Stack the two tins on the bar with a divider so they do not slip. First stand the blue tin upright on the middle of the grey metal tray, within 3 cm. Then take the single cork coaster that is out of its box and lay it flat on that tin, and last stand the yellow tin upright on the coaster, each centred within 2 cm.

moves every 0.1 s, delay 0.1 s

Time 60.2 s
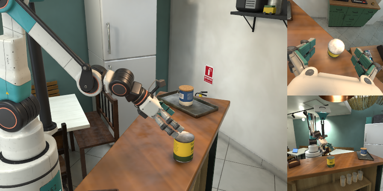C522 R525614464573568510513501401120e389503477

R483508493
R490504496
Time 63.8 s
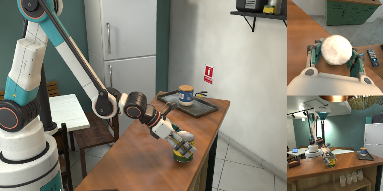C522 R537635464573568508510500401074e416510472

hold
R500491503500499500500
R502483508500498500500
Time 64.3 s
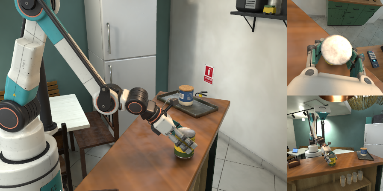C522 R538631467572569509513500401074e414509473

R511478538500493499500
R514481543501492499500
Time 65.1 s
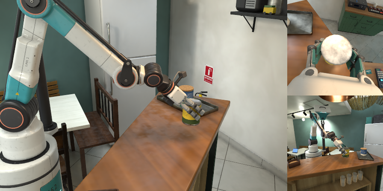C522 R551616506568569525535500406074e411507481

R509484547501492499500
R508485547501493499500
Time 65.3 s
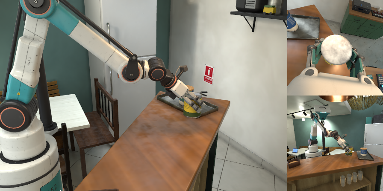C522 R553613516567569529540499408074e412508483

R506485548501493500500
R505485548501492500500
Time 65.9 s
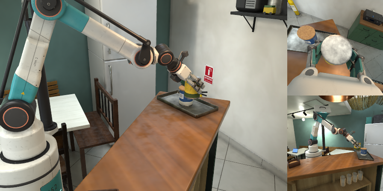C522 R558605550561568540555500416074e416510491

R500489549501493499500
R499492549501493499500
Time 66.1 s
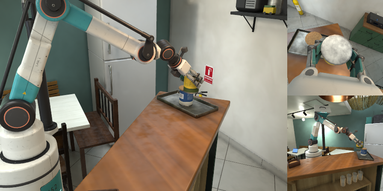C522 R558603561559569543559500419074e418511494

R498495545501494500500
R497498541501495500500
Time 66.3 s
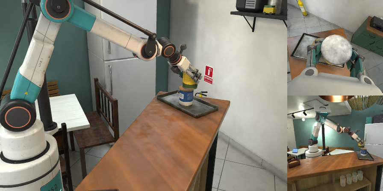C522 R558602572557568546563500422074e420513497

R496500534500495500500
R496501526500496499500
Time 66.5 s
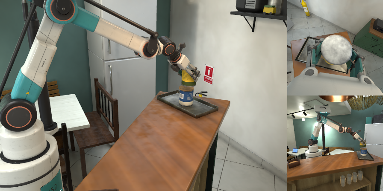C522 R558602581555568548566500425074e422514500

R497501518
R497501512501498500500
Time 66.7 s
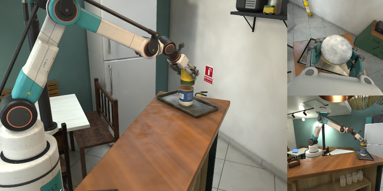C522 R558603586554568549568500426074e424516503

R497499505
hold
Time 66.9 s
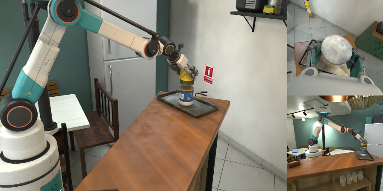C522 R558604589553568550569500427074e425517504

hold
hold
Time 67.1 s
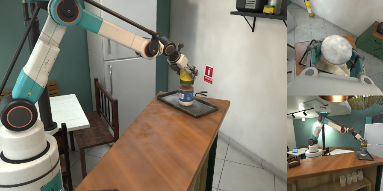C522 R558604589553568551569500427074e425517504

hold
R499503499
R498509499
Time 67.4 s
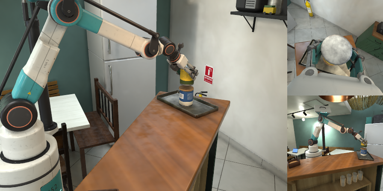C522 R558604589553568551569500427074e425517504

R498510499
R498507499499500500500
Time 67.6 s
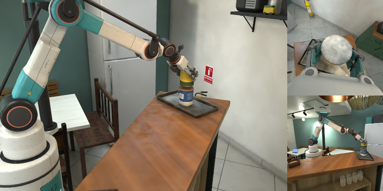C522 R558606589553568551569500427074e426517505

R498505499
R498503499
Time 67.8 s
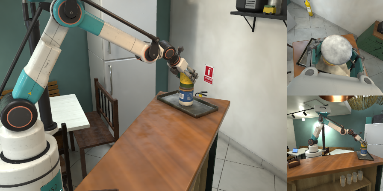C522 R558609589553568550569500427074e427518505

R498500498
hold
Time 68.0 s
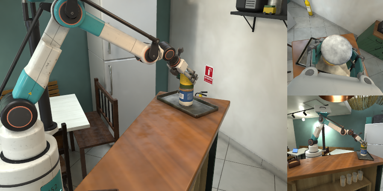C522 R558610589553568550569500427074e427518505

hold
R498500499500500500540
R498500499500500500540
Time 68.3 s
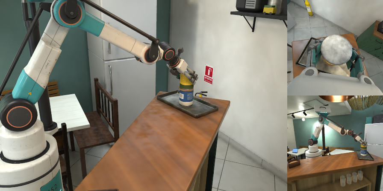C522 R558610589553568550569500427074e427518505

R499499499500500500540
R499500499500500500540
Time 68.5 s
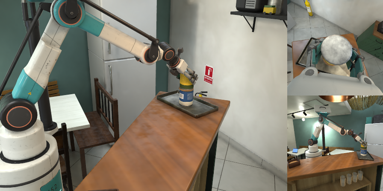C522 R558610589553568550569500427074e427518505

R498498499500500500536
hold
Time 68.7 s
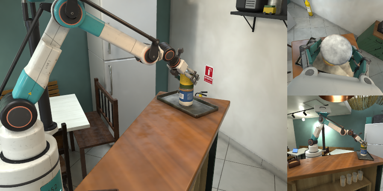C522 R558610589553568550569500427106e427519505

hold
hold
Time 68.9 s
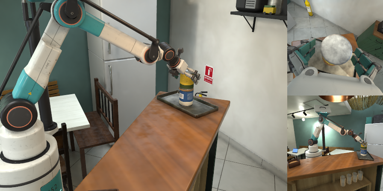C522 R558610589553568550569500427120e427518505

hold
R499490499
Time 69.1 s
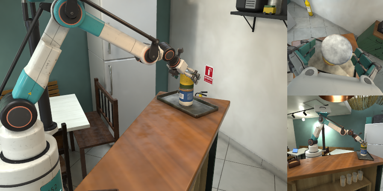C522 R558610589553568550569500427120e427518505

R498479499
R497470499
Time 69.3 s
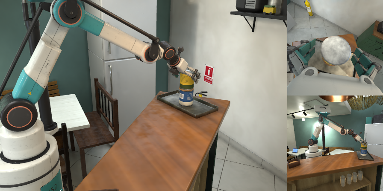C522 R558607589553568550569500427120e427518505

R498463499
R499459499
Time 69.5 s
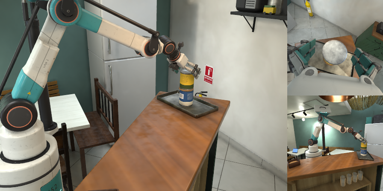C522 R557600589553568550569500427120e424516504

R499459500
R499463500
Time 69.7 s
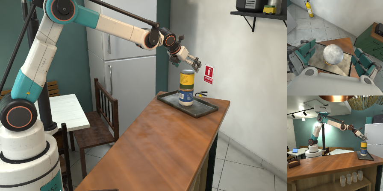C522 R558592589553568550569500427120e422515503

R498468500
R498474499
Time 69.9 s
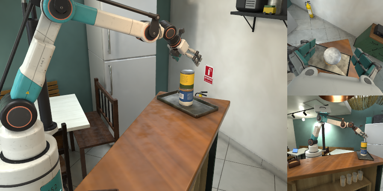C522 R558584589553569550569500427120e420514502

R498480499
R499488499
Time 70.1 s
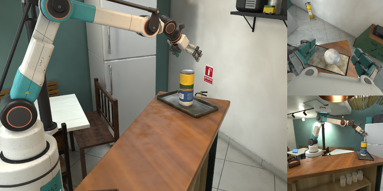C522 R557579589553568550569500427120e419513501

hold
hold
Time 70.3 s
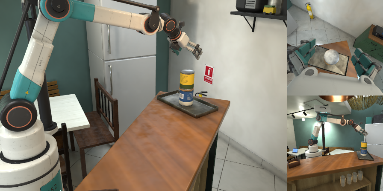C522 R558577589553568550569500427120e418513501

hold
hold
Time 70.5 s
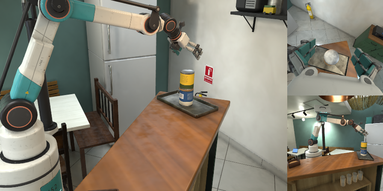C522 R558578589553568550569500427120e418513501

hold
hold
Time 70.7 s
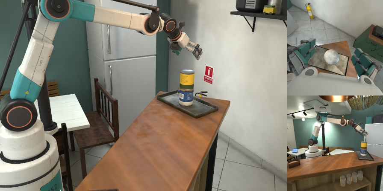C522 R558578589553568550569500427120e418513500

hold
hold
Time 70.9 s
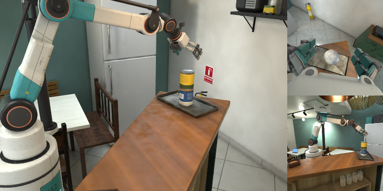C522 R558578589553568550569500427120e418513500

hold
hold
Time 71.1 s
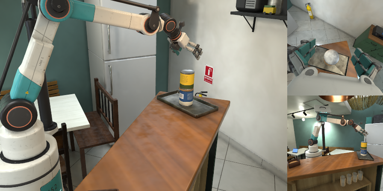C522 R558578589553568550569500427120e418513500

done
